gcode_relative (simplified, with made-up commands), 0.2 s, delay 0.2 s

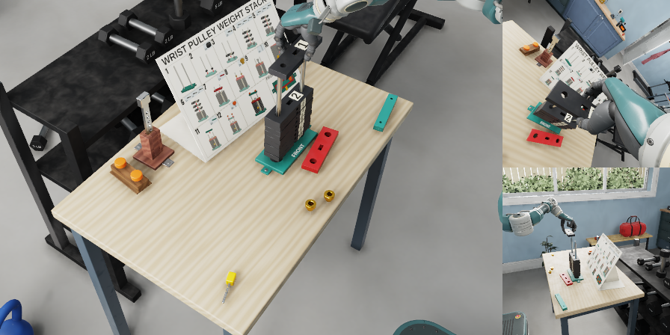R 618 -110 348, 2 -11 -99, 100 2 2, 40, tips 14 21 124, 24 76 125, 6 76 125, -10 43 56, -22 42 51. Base. Camera 112 784 1108, 38 -54 -75, -82 -58 0

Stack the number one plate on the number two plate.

G91 G1 X3.3 Y-3.1 Z-3.2 A0.0 B0.0 C0.0 S24.9
